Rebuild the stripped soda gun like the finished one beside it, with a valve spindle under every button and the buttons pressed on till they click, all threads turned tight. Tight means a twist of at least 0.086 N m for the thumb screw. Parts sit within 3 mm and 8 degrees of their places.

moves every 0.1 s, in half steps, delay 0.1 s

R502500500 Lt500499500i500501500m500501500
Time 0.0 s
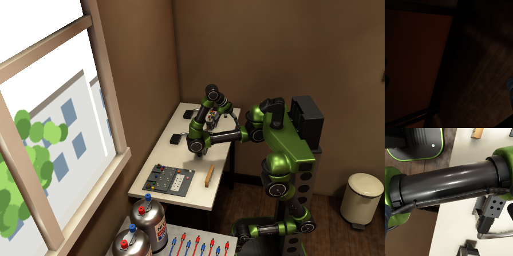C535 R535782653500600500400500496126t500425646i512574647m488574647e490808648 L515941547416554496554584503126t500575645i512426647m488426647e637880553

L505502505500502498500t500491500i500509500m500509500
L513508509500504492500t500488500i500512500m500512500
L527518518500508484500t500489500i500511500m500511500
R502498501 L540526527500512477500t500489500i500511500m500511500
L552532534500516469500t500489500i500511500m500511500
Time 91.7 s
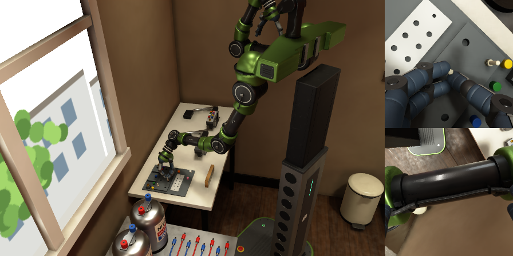C535 R594660677500600500429500571126t500425646i512574647m488574647e561686707 L446841612499591459407485467000t500507645i512493646m488495645e528765590

hold
hold
L504500501497500505500
L507502502496500509500
L507504502
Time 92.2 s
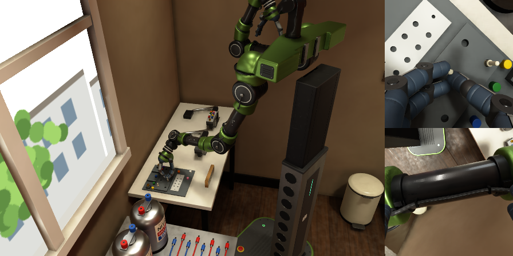C535 R594660677500600500429500571126t500425646i512574647m488574647e561686707 L446841612499591458407484467000t500507645i512493646m488495645e528765590

L504506501497500505500
L504506499
L502506500
L502504500
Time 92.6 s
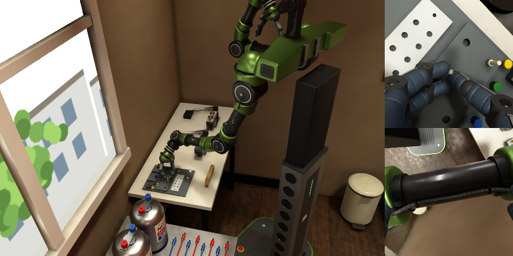C535 R594660677500600500429500571126t500425646i512574647m488574647e561686707 L447842612496590457408480468000t500507645i512493646m488495645e529765590

L502504500
hold
hold
L501500498
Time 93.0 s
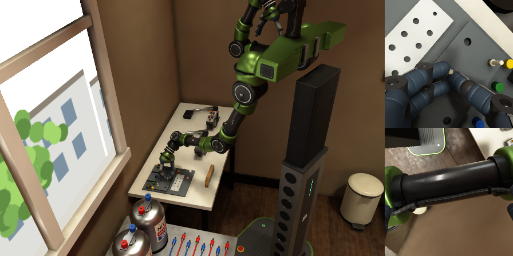C535 R594660677500600500429500571126t500425646i512574647m488574647e561686707 L447843612496590456408480468000t500507645i512493646m488495645e528765591

hold
hold
hold
L502502500
L502506500t500497499i500505498
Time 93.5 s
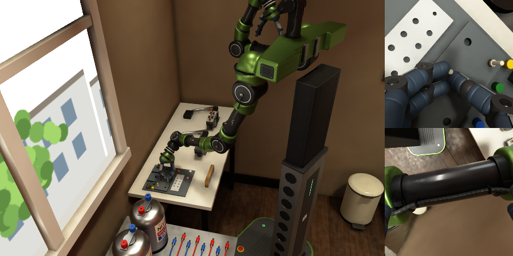C535 R594660677500600500429500571126t500425646i512574647m488574647e561686707 L447843612496590456408480468000t500507645i512493646m488495645e528765591

L502506500t500499500i500502500
Lt500501500i500499500m500499500
Lt500502500i500498500m500497500
Lt500504499i500497499m500496500
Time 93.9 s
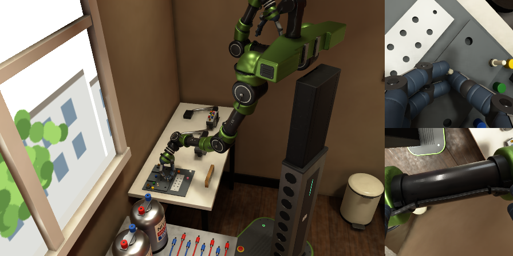C535 R594660677500600500429500571126t500425646i512574647m488574647e561686707 L447844612496590456408480468000t500508646i512492647m488495645e528764591

Lt500505499i500496499m500495500
Lt500506500i500495500m500494501
Lm500494501
L501496498
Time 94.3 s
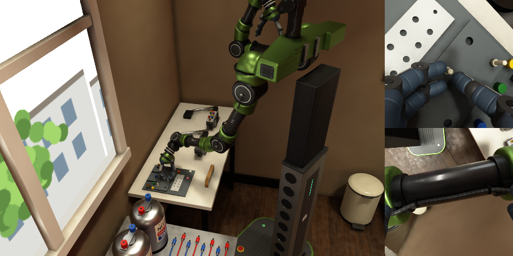C535 R594660677500600500429500571126t500425646i512574647m488574647e561686707 L447844612496590456408480468006t500513645i512488646m488490645e528764591

L501486498m500497501
L503474497502500500500
L504474499506502499500
L503480497511508495500
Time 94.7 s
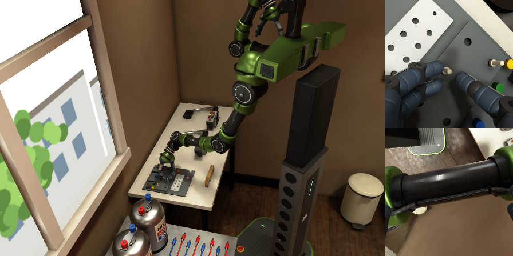C535 R594660677500600500429500571126t500425646i512574647m488574647e561686707 L447843612496590457408480468012t500515645i512486647m488486646e528765591

L501484498519514493500
L501486496524520490500
L501486496528522489500
L501486496531524486500
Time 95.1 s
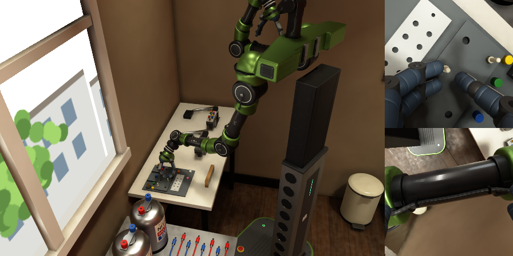C535 R594660677500600500429500571126t500425646i512574647m488574647e561686707 L447840612497594465405486472012t500515645i512486647m488486647e532767586

L500486494531526486500
L499486494531526484500
L498490492530524486500
L496496493526520487500
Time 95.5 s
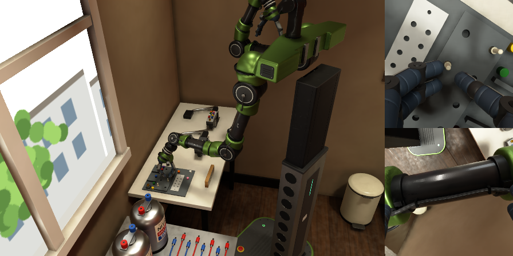C535 R594660677500600500429500571126t500425646i512574647m488574647e561686707 L447838612500598480402497483012t500515645i512486647m488486647e537769580

L499504494518514489500
L499506496513510493500
hold
L502502500
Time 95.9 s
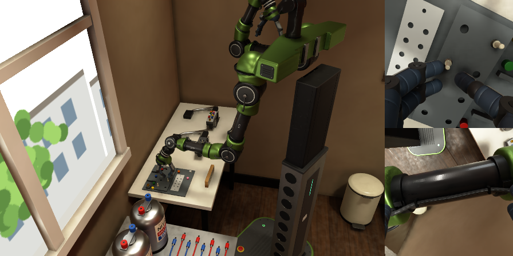C535 R594660677500600500429500571126t500425646i512574647m488574647e561686707 L446838611506600494400506494012t500515645i512486647m488486647e537769577

hold
hold
hold
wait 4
L504508499
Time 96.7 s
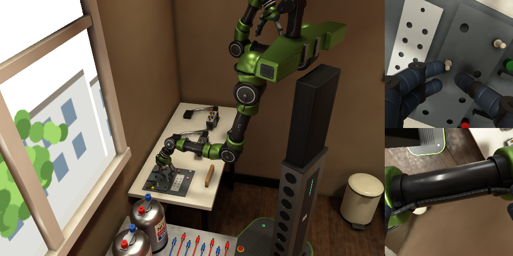C535 R594660677500600500429500571126t500425646i512574647m488574647e561686707 L446839611507600495400507496012t500515645i512486647m488486647e537769577

L504518499
L504524499
L502524500
L502516500
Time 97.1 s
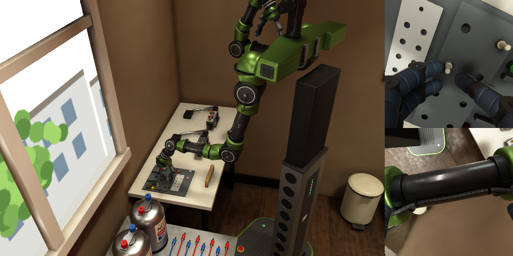C535 R594660677500600500429500571126t500425646i512574647m488574647e561686707 L447842611507600495400507495012t500515645i512486647m488486647e537769577

hold
hold
Lt500497500i500504500m500504500
Lt500496500i500505500m500505500
Lt500496500i500505500m500505500
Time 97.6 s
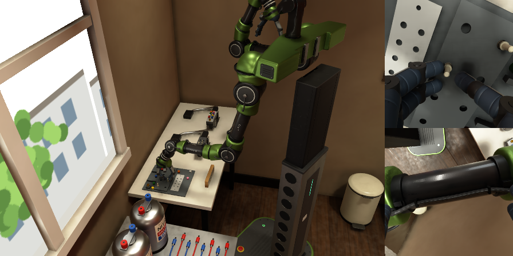C535 R594660677500600500429500571126t500425646i512574647m488574647e561686707 L447844611507600495400507496011t500515645i512486647m488486647e537769577

Lt500496500i500505500m500505500
Lt500496500i500505500m500505500
Lt500496500i500505500m500505500
Lt500499500i500501500m500501500
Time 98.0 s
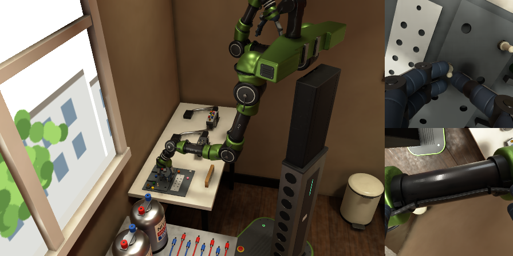C535 R594660677500600500429500571126t500425646i512574647m488574647e561686707 L447844611507600495400507496000t500510645i512492647m488492647e537769577

Lt500497498i500503498m500502498
Lt500494497i500506497m500503498
hold
L502496500i500507497m500503499
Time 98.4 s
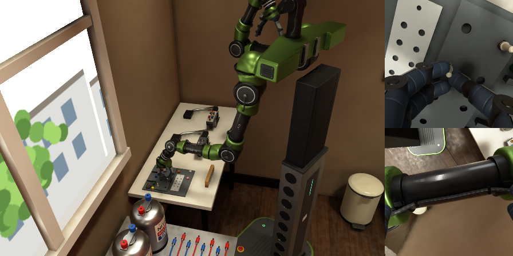C535 R594660677500600500429500571126t500425646i512574647m488574647e561686707 L447844611507600495400507496000t500508645i512492647m488496645e537769577

L502484500
L504468501
L512456515
L525448533
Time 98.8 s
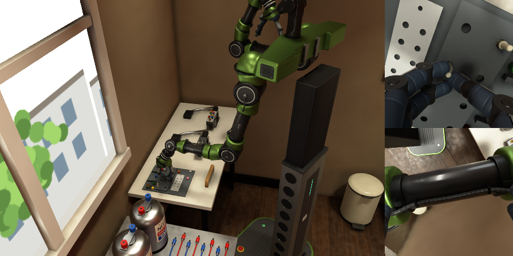C535 R594660677500600500429500571126t500425646i512574647m488574647e561686707 L447842611507600495400507495000t500507644i512493647m488497645e537769577

L542446559
L555444579
L565442595
L569442602
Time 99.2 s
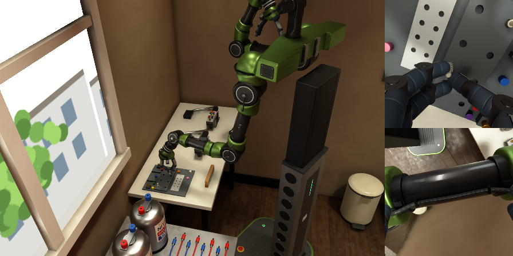C535 R594660677500600500429500571126t500425646i512574647m488574647e561686706 L451834618507600495400506496000t500507644i512493647m488497645e540770578

L573446607
L575450609
L576456611
L576464611500502498500
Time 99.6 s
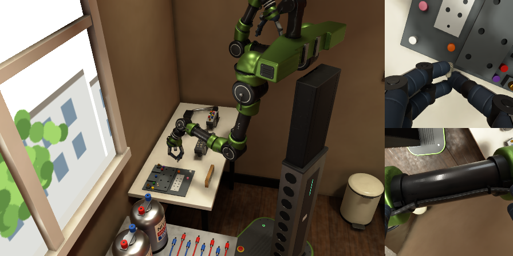C535 R594660677500600500429500571126t500425646i512574647m488574647e561686706 L463824637506600495400506496000t500507644i512493647m488497645e541770582

L578472612
L579480614
L579486614
L579492616
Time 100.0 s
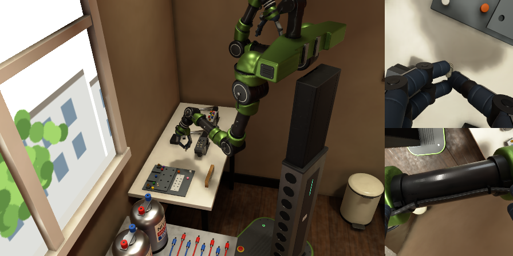C535 R594660677500600500429500571126t500425646i512574647m488574647e561686706 L474820653507600494400507496000t500507644i512493647m488497645e540768590

L579496614502500500500
L578498612
L569504602
L561510586
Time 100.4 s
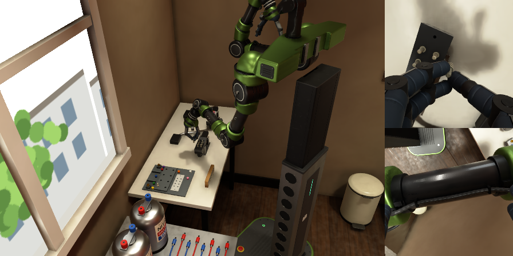C535 R594660677500600500429500571126t500425646i512574647m488574647e561686706 L488819675507600494400507496000t500507644i512493647m488497645e540764601

L542524558
L525532533
L512526514
hold
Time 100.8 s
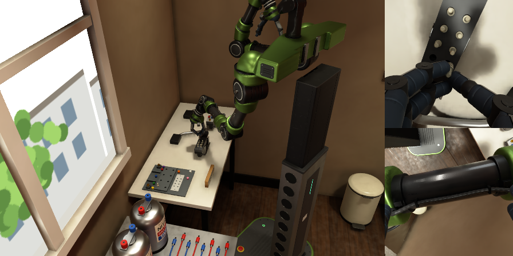C535 R595661677500600500429500571126t500425646i512574647m488574647e561686706 L496822687507600494400507496000t500507644i512493647m488497645e540761610

L502504500
hold
hold
hold
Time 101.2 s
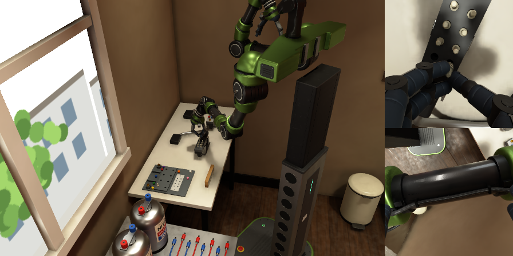C535 R595660677500600500429500571126t500425646i512574647m488574647e561686706 L496824688507600495400507496000t500507644i512493647m488497645e540760610

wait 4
L501502496
L502504493
L502508493
L501508496
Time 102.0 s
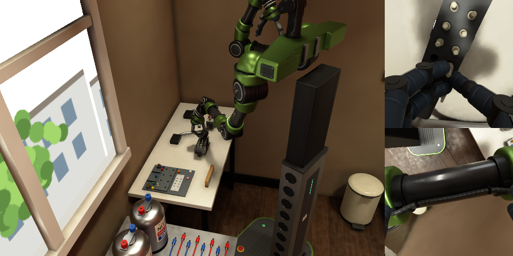C535 R595660677500600500429500571126t500425646i512574647m488574647e561686707 L497825688507600495400507496000t500507644i512493647m488497645e540761610

L501508498
L501508498
Lt500496499i500508497
hold
